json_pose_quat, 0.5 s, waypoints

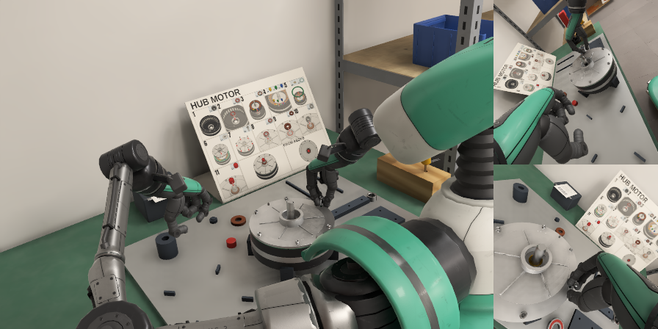R 470 -88 124, -5 5 -100, 99 11 -4, 4, tips 15 37 124, 24 56 125, 6 56 125, -10 40 66, -21 39 60. L 485 236 191, -1 0 -100, -31 95 0, 16, tips 17 -25 106, 17 -69 108, 6 -44 74, -10 -40 66, -21 -39 60. Base. Camera -269 554 742, 76 -46 -46, -56 -83 -9
{"right": {"position": [0.470, -0.088, 0.124], "rotation": [0.033, -0.668, -0.743, 0.000], "gripper": 0.004, "thumb": [0.015, 0.037, 0.124], "index": [0.024, 0.056, 0.125], "middle": [0.006, 0.056, 0.125], "ring": [-0.010, 0.040, 0.066], "little": [-0.021, 0.039, 0.060]}, "left": {"position": [0.485, 0.236, 0.191], "rotation": [0.003, 0.155, -0.988, 0.001], "gripper": 0.016, "thumb": [0.017, -0.025, 0.106], "index": [0.017, -0.069, 0.108], "middle": [0.006, -0.044, 0.074], "ring": [-0.010, -0.040, 0.066], "little": [-0.021, -0.039, 0.060]}, "base": [0.000, 0.000, 0.000]}

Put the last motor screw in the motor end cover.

{"right": {"position": [0.467, -0.088, 0.123], "rotation": [0.068, -0.667, -0.742, 0.008], "thumb": [0.015, 0.038, 0.124], "ring": [-0.010, 0.041, 0.065], "little": [-0.021, 0.040, 0.059]}, "left": {"rotation": [0.006, 0.154, -0.988, 0.000], "gripper": 0.017}}
